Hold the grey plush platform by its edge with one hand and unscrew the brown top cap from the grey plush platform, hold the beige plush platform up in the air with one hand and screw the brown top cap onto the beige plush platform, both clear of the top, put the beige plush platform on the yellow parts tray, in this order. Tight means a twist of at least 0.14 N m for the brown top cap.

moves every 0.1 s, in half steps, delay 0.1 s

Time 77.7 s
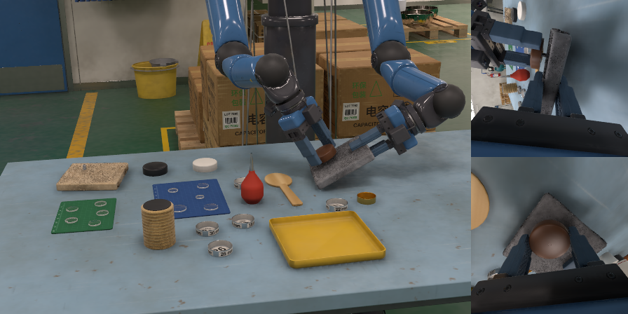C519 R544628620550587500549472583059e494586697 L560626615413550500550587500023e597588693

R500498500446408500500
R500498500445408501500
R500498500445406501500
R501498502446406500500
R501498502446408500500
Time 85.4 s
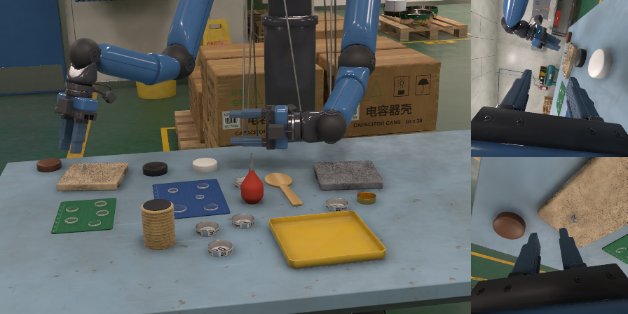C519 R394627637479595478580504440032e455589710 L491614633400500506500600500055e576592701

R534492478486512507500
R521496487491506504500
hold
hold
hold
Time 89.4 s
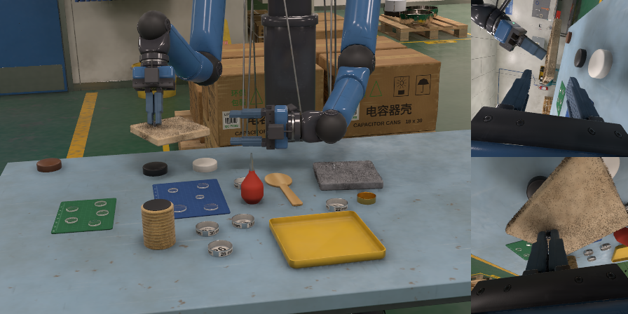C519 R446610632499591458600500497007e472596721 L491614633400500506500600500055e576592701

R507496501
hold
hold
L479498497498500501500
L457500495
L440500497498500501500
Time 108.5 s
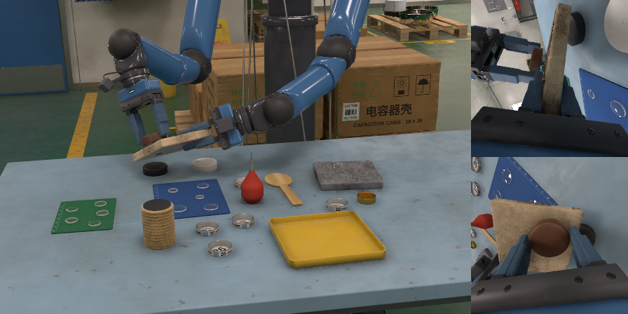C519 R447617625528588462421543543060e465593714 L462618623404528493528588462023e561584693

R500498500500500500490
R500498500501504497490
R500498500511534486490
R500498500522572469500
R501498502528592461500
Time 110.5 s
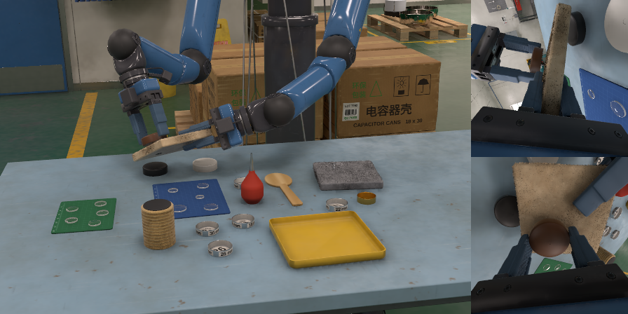C519 R447617625528588462573455450059e465593714 L462618623404527493528588463023e561584693

R501500502529596461500
R501500502531596460500
R500498500531596460500
R500498500531596460500
R501500502530596458500
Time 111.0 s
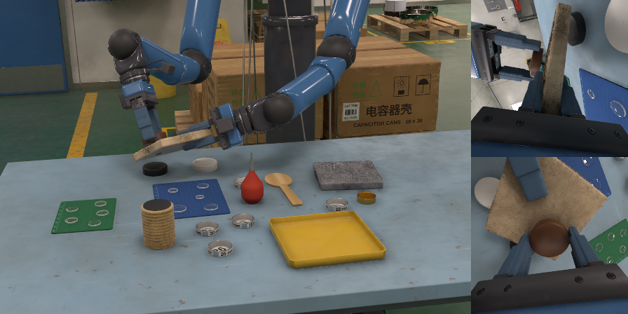C519 R447617625528588462473469409059e465593714 L462618623404528493528588463023e561584693

R501500502530596458500
R500498500530596458500
R500498500530594458500
R500498500529594459500
R501498502529594461500
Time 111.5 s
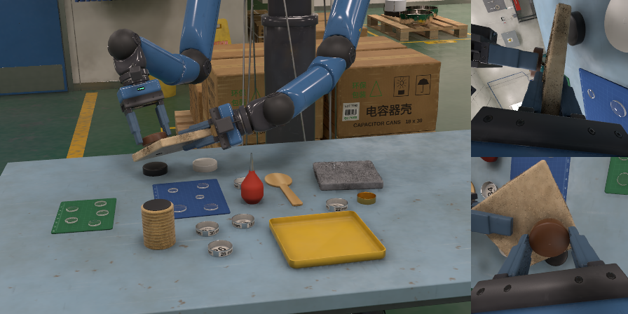C519 R447617625528588462410511458059e465593714 L462618623404528493529588462023e561584693

R501498502520564472500
R500498500506524490500
hold
R500498500
R500500500500500500510
hold
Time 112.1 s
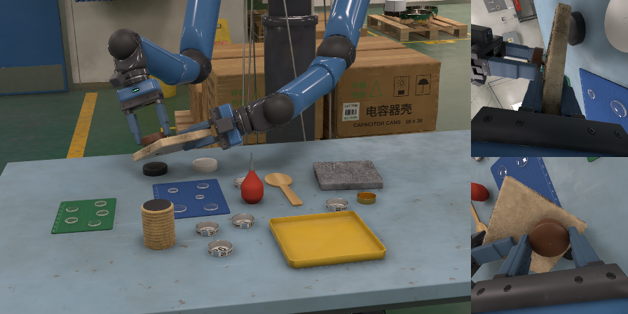C519 R447617625528588462405532506059e465593714 L462618623404528493528588462023e561584693

hold
hold
R501498502498498501500
R501498502489466514500
R501498502478428531500
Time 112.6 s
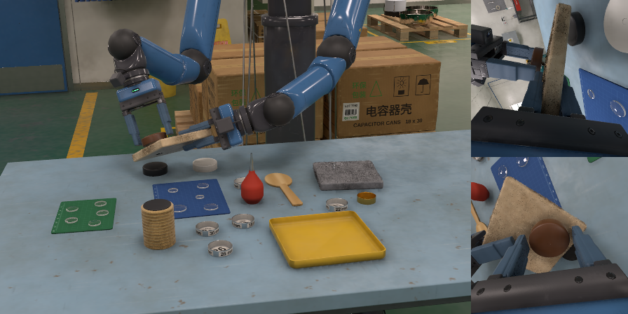C519 R447617625528588462405532505069e465593714 L462618623404528493528588462023e561584693

R500500500471408539500
R500500500469404540500
R500498500470404542500
R501498502470404542500
R503500501471404541500
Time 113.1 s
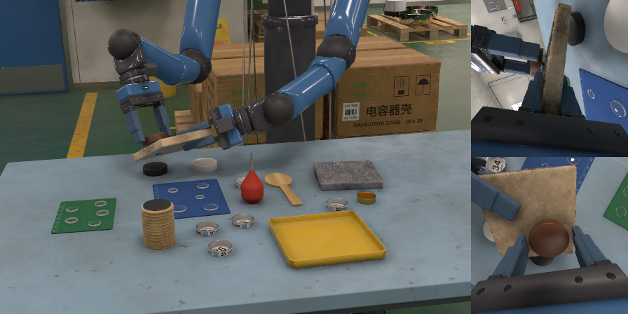C519 R447617625528588462437486423069e465593714 L462618623404528493528588462023e561584693

R501500502471404541500
R500498500469404540500
R500498500469404540500
R500498500470404542500
R500498500470404542500
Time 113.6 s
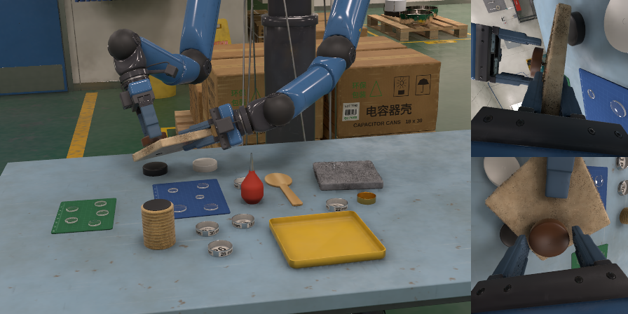C519 R447617625528588462532454417069e465593714 L462618623404528493528588462023e561584693

R501498502470404542500
R501500502471404541500
R500500500471406541500
R500498500469404540500
R501498502469404540500
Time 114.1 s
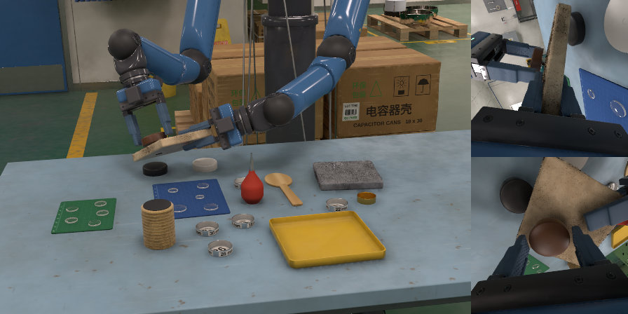C519 R447617625528588462592464484069e465593713 L462618623404528493528588462023e561584693

R501500502470404542500
R500500500470404542500
R500498500470406542500
R500498500470406542500
R503500501471404541500
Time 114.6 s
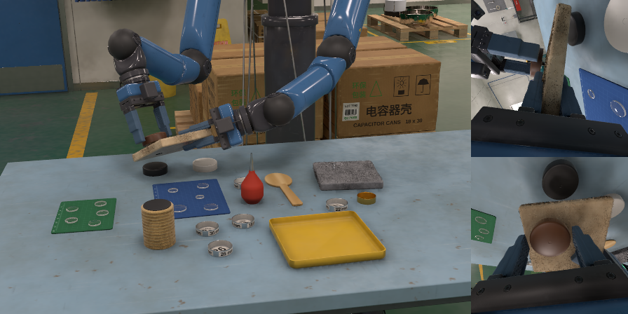C519 R447617625528588462570509571069e465593714 L462618623404528493528588462023e561584693

R501498502471404541500
R500498500469404540500
R500498500469404540500
R500500500470404542500
R501498502470404542500
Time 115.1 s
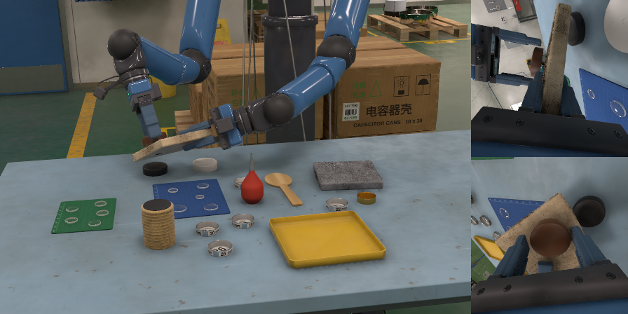C519 R447617625528588462468546583069e465593713 L462618623404528493528588462023e561584693

R501498502471408539500
R500500500479438526500
R500500500492476511500
hold
R501498502500500500460
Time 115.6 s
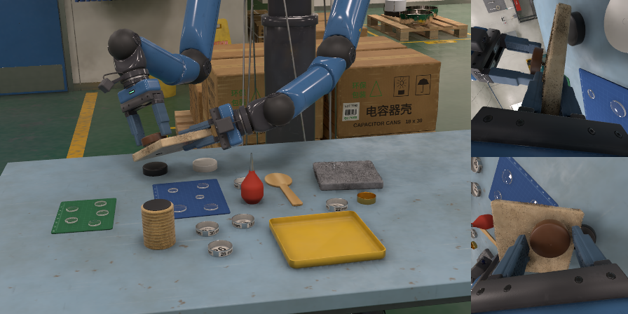C519 R447617625528588462421543543069e465593713 L462618623404528493528588462023e561584693

R501498502500500500460
R501498502500500500460
R500500500500500500460
R502500499501504497490
R500498500511534486490
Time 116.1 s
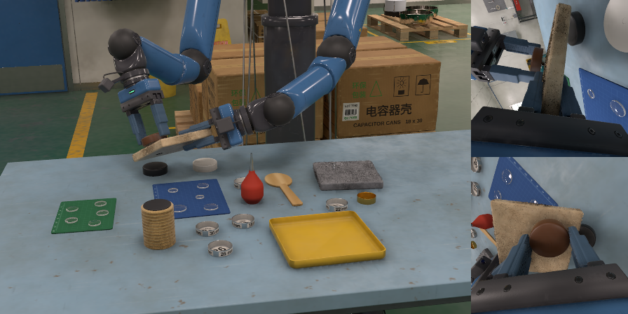C519 R447617625528588462421543543059e465593713 L463618623404528493528588462023e561584693

R501498502522572469490
R503500501528592461500
R502500499529594459500
R502498499530596458500
R500498500530596458500
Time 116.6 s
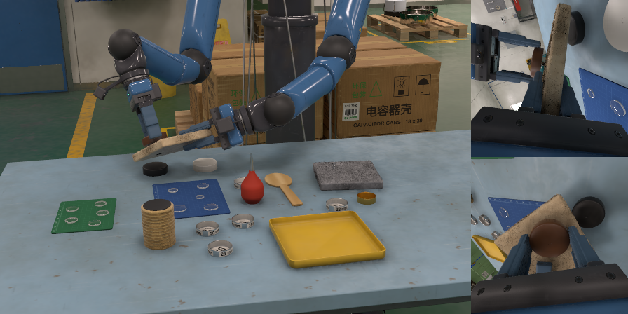C519 R447617625528588462487542590059e465593714 L463618623404528493528588462023e561584693

R502498499529596459500
R502498499529596459500
R502498499529596459500
R502500499529596459500
R500500500529596459500
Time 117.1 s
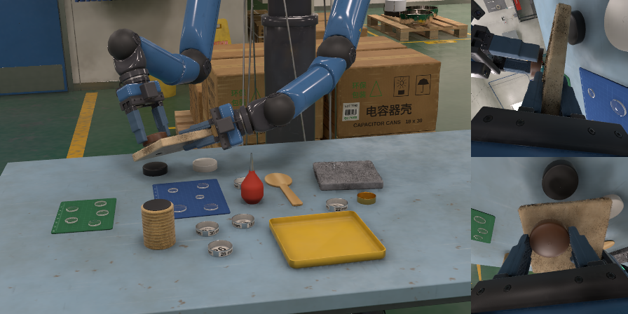C519 R447617625528588462569508572059e465593713 L463618623404527492528588462023e561584693

R500500500529596461500
R500498500529596461500
R501498497529598461500
R501500497529598461500
R499500498529596461500
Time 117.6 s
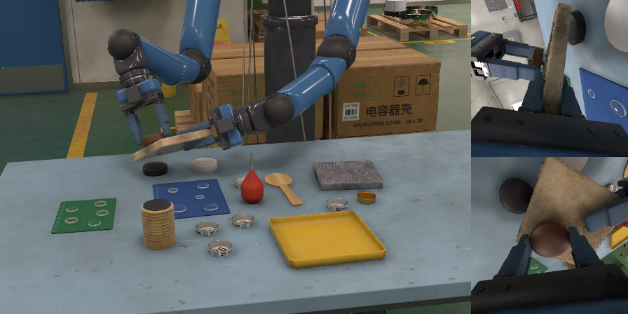C519 R447617625529588462589461476059e465593713 L463618623404527492528588462023e561584693

R500500500529596461500
R500500500529596461500
R500500500531596460500
R500500500531596460500
R500500500531596460500
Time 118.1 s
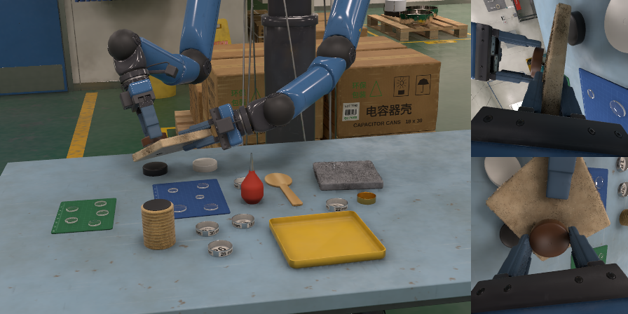C519 R447617625529588462514457411059e465593714 L462618623404528492528588463023e561584693

R500500500531598460500
R500498500531598460500
R500498500529596461500
R500500500529594459500
R500500500530596458500
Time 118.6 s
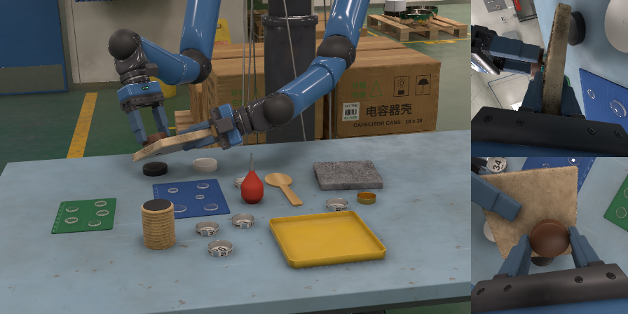C519 R447617625528588462424496435059e465593714 L462618623404528493528588462023e561584693

R500500500530596458500
R500498500529592461500
R503498501521562474500
R503500501506524490500
hold
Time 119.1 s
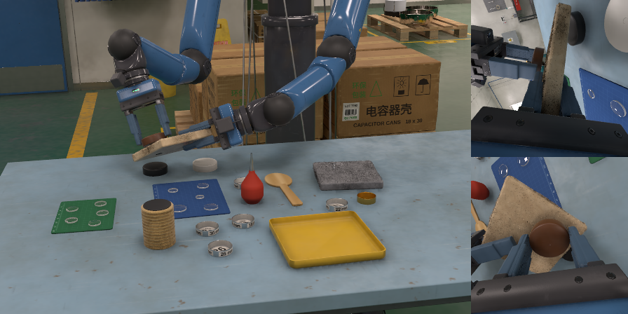C519 R447617625528588462405531503059e465593713 L462618623404528493528588462023e561584693

R500498500
R500498500500500500510
hold
hold
hold
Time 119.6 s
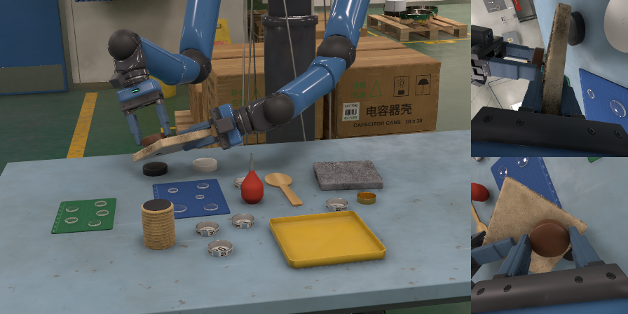C519 R447617625528588462406532506067e465593713 L462618623404528493528588462023e561584693

R501500502498498501500
R501500502489468514500
R500498500478428531500
R500498500471408539500
R500498500470404542500
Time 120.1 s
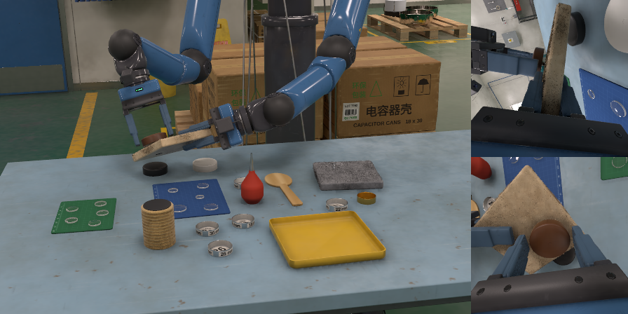C519 R447618625528588462405520477069e465593713 L462618623404528493528588462023e561584693

R501500502470404542500
R501498502470404542500
R501498502471404539500
R500500500471404539500
R500500500470404542500
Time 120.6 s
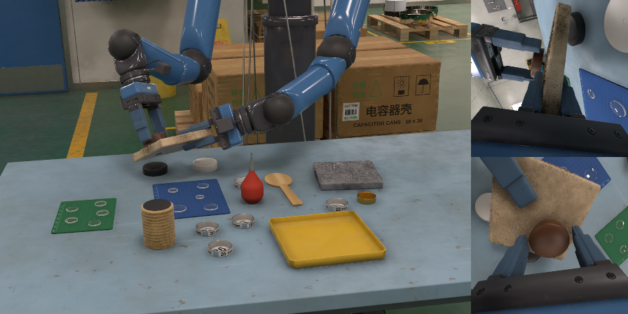C519 R447617625528588462463474411069e465593713 L462618623404528493528588462023e561584693

R500498500470404542500
R501498502470404542500
R501498502469406540500
R500500500469404540500
R500500500470404542500
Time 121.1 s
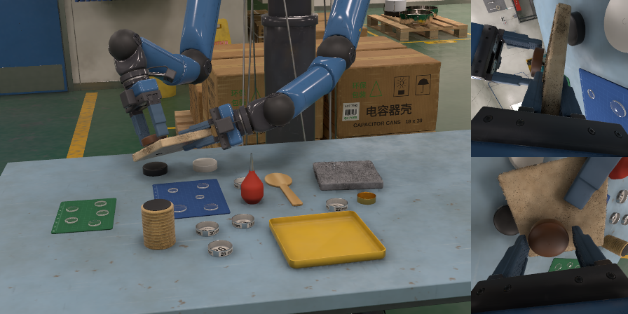C519 R447617625528588462566453441069e466593714 L462618623404528493528588462023e561584693

R500498500470406542500
R501498502470404542500
R501498502471404541500
R501500502471404541500
R500500500470404542500
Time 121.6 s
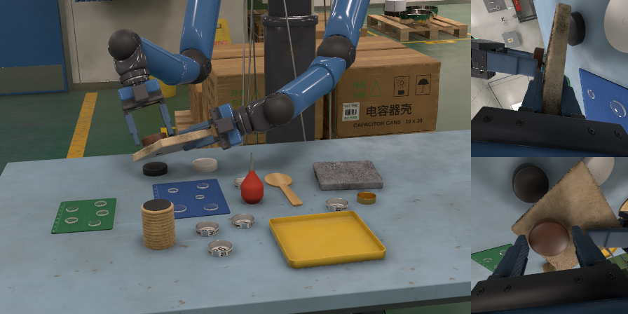C519 R447617625528588462595479523069e465593713 L462618623404528493528588462023e561584693

R500500500470404542500
R500498500470404542500
R501498502469406540500
R501498502469406540500
R501498502470404542500
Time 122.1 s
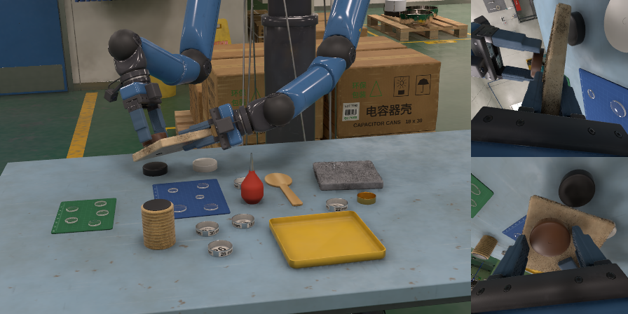C519 R447618625528588462528530591069e465593714 L462618623404528493528588462023e561584693

R500498500470404542500
R500500500470404542500
R500500500470404542500
R501498502471406539500
R501498502479438526500
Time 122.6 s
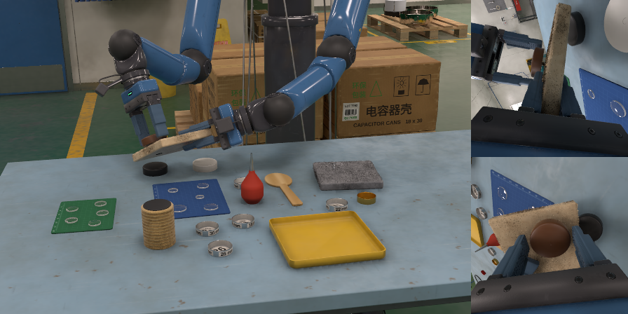C519 R447618625528588462434546559069e466593714 L462618623404528493528588462023e561584693

R500500500492478511500
R500500500499496503500
R501498502500500500460
R501498502500500500460
R500500500500500500460
hold
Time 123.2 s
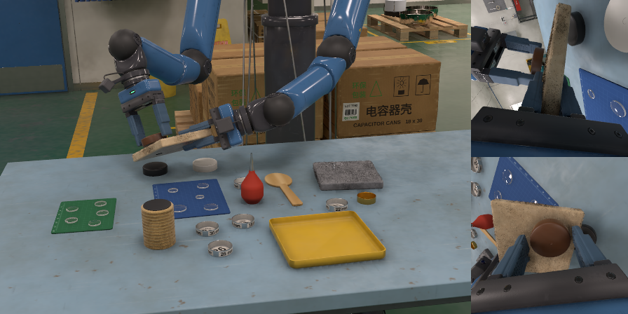C519 R447618625528588462421543543069e466593714 L462618623404528493528588462023e561584693

R501498502500500500460
R501498502500500500490
R501498502501504497490
R502498499510534484490
R502498499522572469500
